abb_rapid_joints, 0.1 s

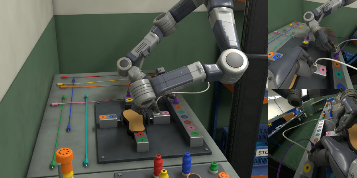R joints -42 58 -77 4 133 -90 -55, 238 205 65, -81 -24 -53, -27 96 -3, 0, tips 15 37 124, 16 57 125, 7 45 63, -10 43 56, -22 42 51. L joints 93 47 -85 65 97 -98 -56, 296 354 69, -49 -47 -74, -71 70 3, 1, tips 15 -35 124, 16 -57 125, 6 -45 62, -10 -43 56, -22 -42 51. Torso joints 680. Base. Camera 228 1432 593, 13 -92 -38, -99 -13 0
T_ROB_R: MoveAbsJ [-42.5,57.8,-76.7,3.6,133.3,-90.5,-54.9], vmax, fine, tool0;
T_ROB_R: g_MoveTo 0.0;
T_ROB_R: Set_thumb [14.9,37.1,123.7];
T_ROB_R: Set_index [16.3,57.2,125.5];
T_ROB_R: Set_middle [6.5,44.9,62.8];
T_ROB_R: Set_ring [-10.3,42.7,55.8];
T_ROB_R: Set_little [-21.9,41.9,51.1];
T_ROB_L: MoveAbsJ [93.1,46.9,-85.4,64.8,96.8,-98.4,-56.4], vmax, fine, tool0;
T_ROB_L: g_MoveTo 0.6;
T_ROB_L: Set_thumb [15.5,-35.3,123.8];
T_ROB_L: Set_index [16.0,-56.6,125.3];
T_ROB_L: Set_middle [6.4,-45.2,62.3];
T_ROB_L: Set_ring [-10.3,-42.9,56.1];
T_ROB_L: Set_little [-22.1,-41.8,50.5];
Set_torso [679.9];
Set_base [0.0,0.0,0.0];

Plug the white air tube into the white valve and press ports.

T_ROB_R: MoveAbsJ [-41.4,57.2,-76.9,5.7,132.6,-89.2,-54.6], vmax, fine, tool0;
T_ROB_R: Set_thumb [18.9,65.1,110.7];
T_ROB_R: Set_index [21.4,28.2,110.5];
T_ROB_R: Set_ring [-10.4,42.9,55.3];
T_ROB_R: Set_little [-21.5,41.9,51.2];
T_ROB_L: MoveAbsJ [93.1,46.8,-85.6,64.8,96.3,-98.2,-56.5], vmax, fine, tool0;
T_ROB_L: g_MoveTo 0.5;
T_ROB_L: Set_thumb [17.5,-64.3,110.8];
T_ROB_L: Set_index [21.0,-28.6,110.3];
T_ROB_L: Set_middle [6.4,-45.2,62.1];
T_ROB_L: Set_ring [-10.5,-42.5,56.1];
T_ROB_L: Set_little [-21.8,-41.8,50.4];
Set_torso [679.0];
